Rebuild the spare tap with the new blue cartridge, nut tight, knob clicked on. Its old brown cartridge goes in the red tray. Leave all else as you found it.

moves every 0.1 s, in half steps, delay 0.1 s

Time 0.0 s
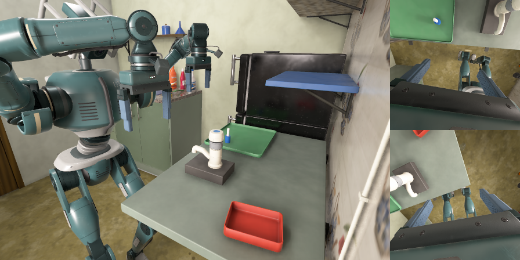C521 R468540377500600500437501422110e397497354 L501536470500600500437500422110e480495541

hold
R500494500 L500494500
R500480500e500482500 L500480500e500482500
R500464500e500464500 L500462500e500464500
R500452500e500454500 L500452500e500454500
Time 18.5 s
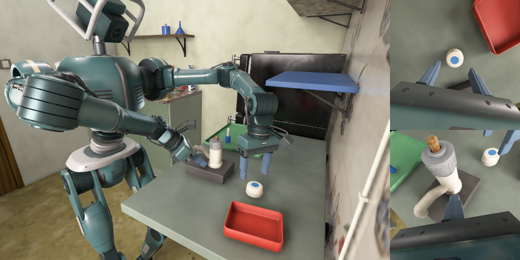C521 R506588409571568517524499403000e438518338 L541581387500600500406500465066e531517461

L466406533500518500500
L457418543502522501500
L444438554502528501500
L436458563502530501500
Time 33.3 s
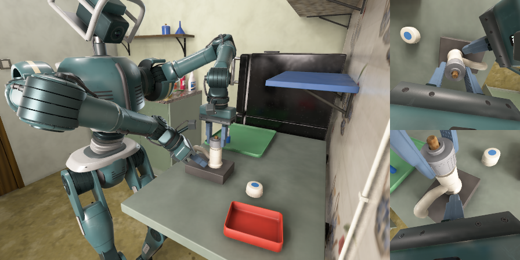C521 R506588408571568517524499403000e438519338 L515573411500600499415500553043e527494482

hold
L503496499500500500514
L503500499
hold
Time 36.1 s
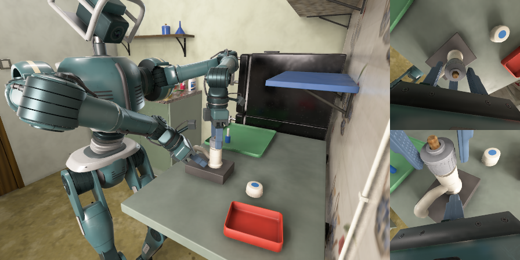C521 R506588409571568517524499403000e438519338 L515572411500600500492500400057e532509484

L501502498500614500500
L501502498502614501500e503510499
L503502499502614501500
L503502499500614500500e500504500
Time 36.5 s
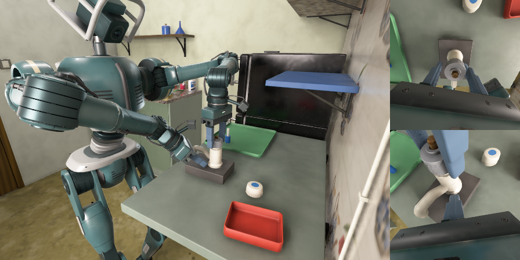C521 R506588408571568517524499403000e438518338 L515573411500600500421500439057e533511484

L503502499500610500500
L503502499501592498500
L504502498501568498500
L504502498500536500500
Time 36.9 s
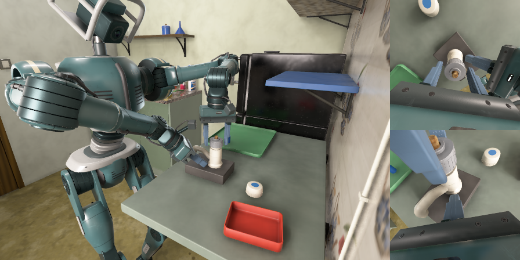C521 R506588409571568517524499403000e438519338 L515573411501600499400501500057e533512484

L503502499
hold
L503502499502500501460
L503502499502500501460
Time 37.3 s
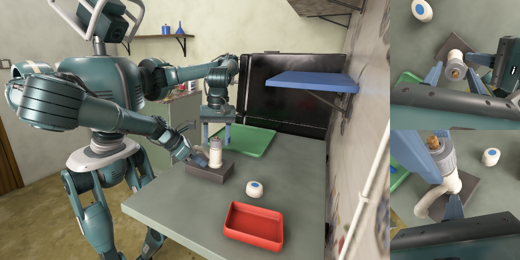C521 R506588409571568517524499403000e438519338 L515573411500600500400500506057e533512484

L501502498500500500460
L501502498500500500460
L503502499500500500490
L503502499500500500490
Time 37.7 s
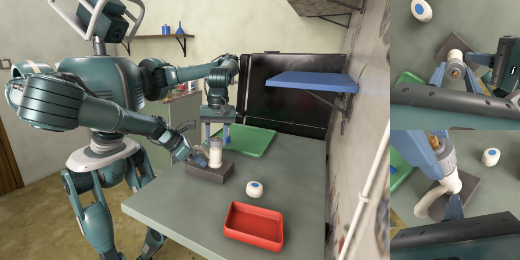C521 R506588409571568517524499403000e438519338 L515573411500600500400500506043e533512484

L503502499500500500490
hold
hold
hold
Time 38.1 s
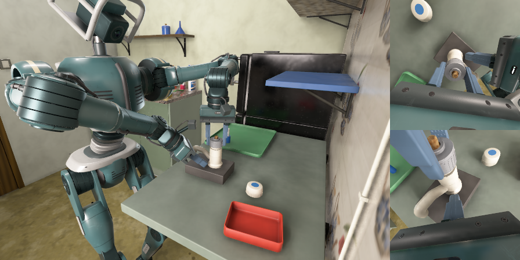C521 R506588408571568517524499403000e438519338 L515573411500600500400500506043e533512484

hold
L503502499500476500500
L503502499500450500500e498492499
L503502499500420500500
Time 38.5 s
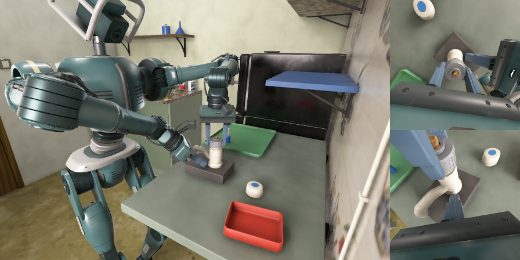C521 R506588408571568517524499403000e438518338 L515573411500600500401500489043e533512484

L504500498500400500500
L504500498499388502500e497488501
L504500498497386501500
L504500498498386499500
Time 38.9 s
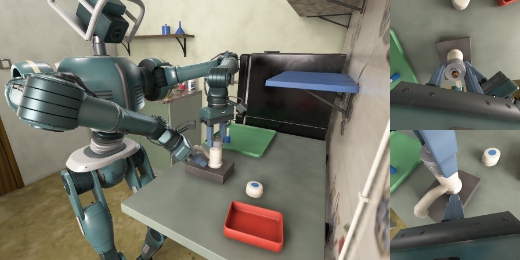C521 R506588409571568517524499403000e438519338 L515572411500600500436500423043e533510484

L504500498498386499500
L504500498497386501500e498488503
L503500499497384501500
L503498499498386499500
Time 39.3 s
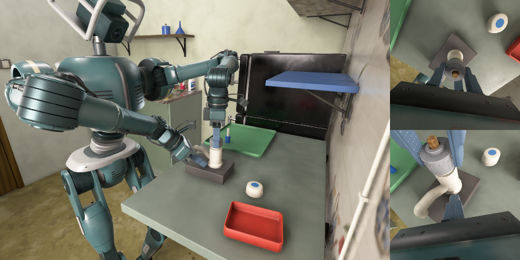C521 R506588408571568517524499403000e438518338 L515572411500600500513500401043e532508484

L503498499498386499500
L503498499498386499500e497486505
L504498501498384499500
L504498501498386499500
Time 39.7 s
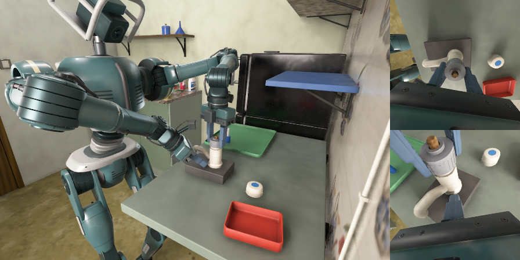C521 R506588408571568517524499403000e438518338 L515572411499600500581501442043e532506484

L503498499498386499500e494482501
L503498499498384499500
L503498499498386499500
L503496499498386499500
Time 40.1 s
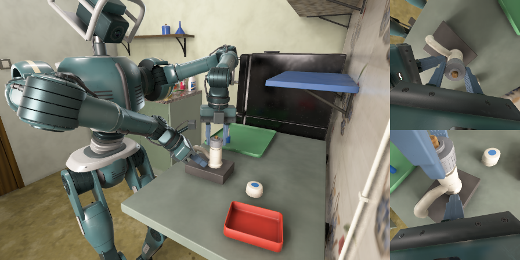C521 R506588408571568517524499403000e438518338 L515572411499600500598501521043e531503484

L503496499499386497500e494480501
L503496499501386498500
L502496501500386500500
L502496501500386500500e493480500
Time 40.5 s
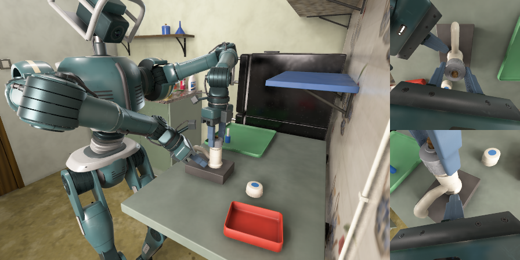C521 R506588408571568517524499403000e438518338 L515572411499600499552501586043e530501483

L502496501500384500500
L502498501500386500500
L503502499500386500500
L501502498501386503500e492480494
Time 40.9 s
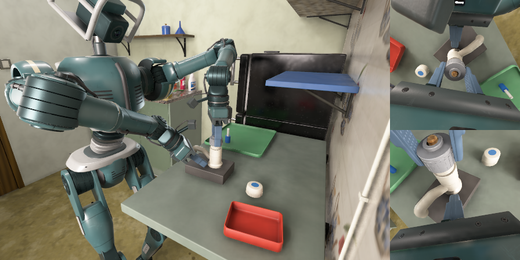C521 R506588409571568517524499403000e438518338 L515571411500600499472501596043e529497483

L501500498499388502500
L503500499500408500500
L503502499500434500500
L504502498502464501500
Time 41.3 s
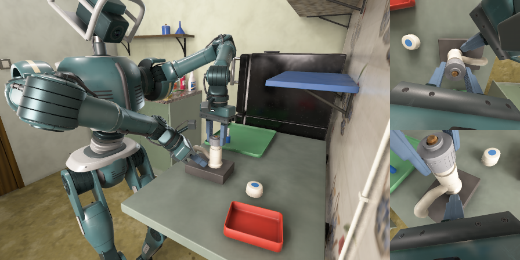C521 R506588409571568517524499403000e438518338 L515571411500600499419501558043e527493482

hold
L503502499500498500500
hold
hold
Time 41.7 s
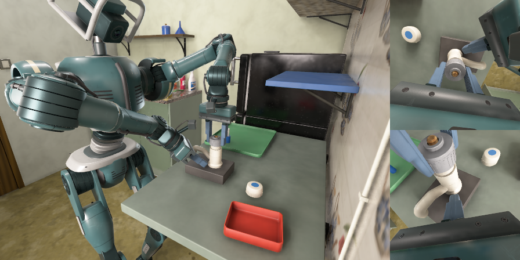C521 R506588409571568517524499403000e438518338 L515571411500600500415501553043e527493482

L503486499
L503468499
L503458499
L505456503
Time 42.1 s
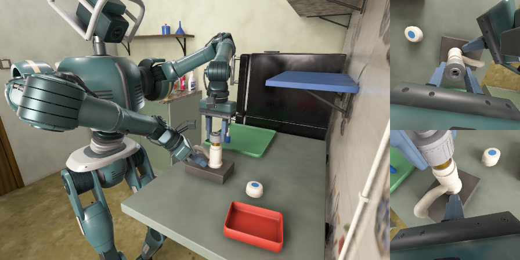C521 R506588409571568517524499403000e438518338 L515566411500600500416501554043e526491484

L520462528
L537472556
L553490579e494518588
L558512582e495530590
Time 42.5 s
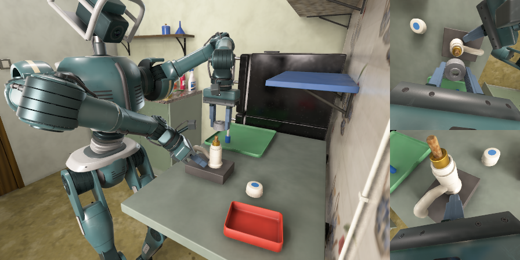C521 R506588409571568517524499403000e438519338 L521559422501600499415501553043e525492496

L549546571e500542572
L539578553502500501500e508556549
L524600528e516562523
L512608511e519560501
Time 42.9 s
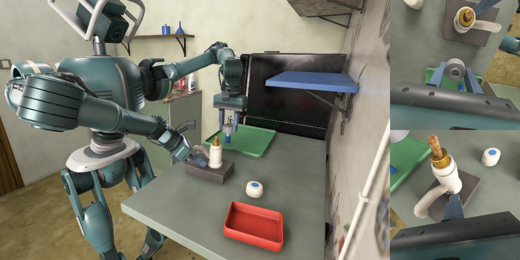C521 R506588409571568517524499403000e438519338 L529573433500600500415500553043e526503507

L504608501e518554491
L504604498
L504584498
L504562498e509534494
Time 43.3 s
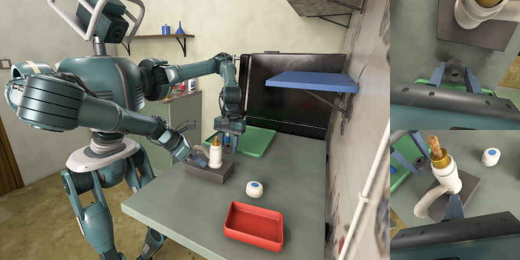C521 R506588409571568517524499403000e438519338 L529594434500600500416500554043e530513504

L504542498e506530494
L503530499
L501516498
L501508498
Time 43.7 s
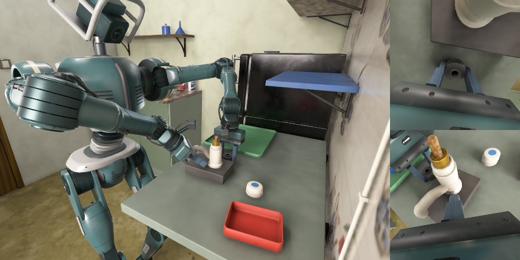C521 R506588409571568517524499403000e438519338 L529600434500600500416500554043e531517504

hold
hold
L501506498500500500517
L501504498
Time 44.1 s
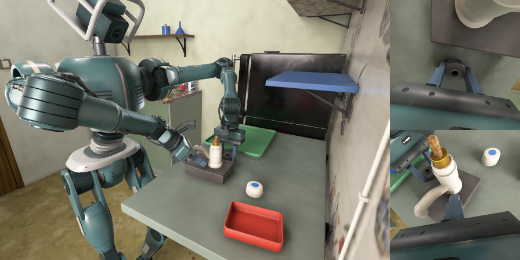C521 R506588409571568517524499403000e438519338 L529600434500600500416500554048e531517504

L503500499
L503494499
L503480499
L501464498
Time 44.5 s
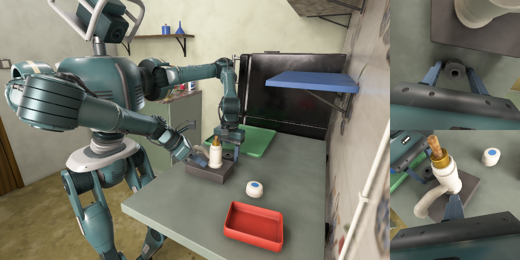C521 R506588409571568517524499403000e438519338 L529598434500600500416500554060e531516504

L501440498
L502420501500500500482
L502406501
L499402497
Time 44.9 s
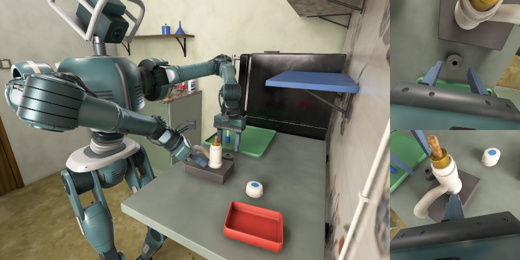C521 R506588409571568517524499403000e438519338 L529582434501600499416501554060e529512508

L494404487e493460493
L485412473e497456476
L470430451502502501500e502456453
L459454432e507460432
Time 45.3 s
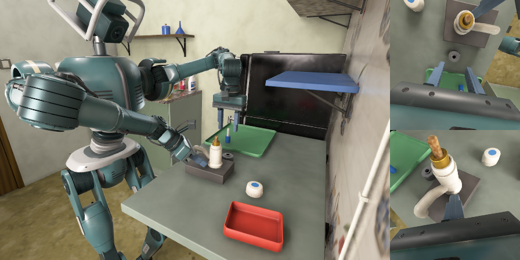C521 R506588409571568517524499403000e438519338 L526564428501600499416501554042e528504504

L456476422e506464420
L456492425499502502500
L465500441
L477502458
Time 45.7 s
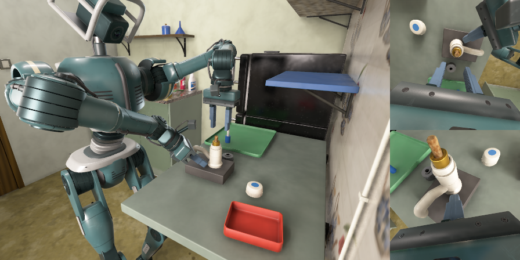C521 R506588408571568517524499403000e438519338 L516560414500600500416500555042e529498488

L492502480
L500502493
hold
hold
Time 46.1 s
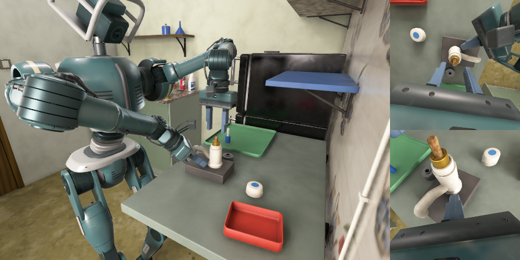C521 R506588409571568517524499403000e438519338 L515560411500600499416500555042e529497485

L504518498
L504536498
L504548498
L504550498
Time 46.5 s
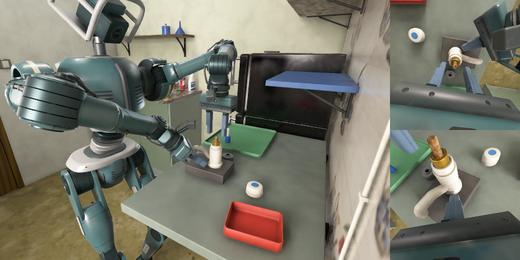C521 R506588409571568517524499403000e438519338 L515566411500600499416500555042e530500484

L504540498
L503530499
hold
L503506499
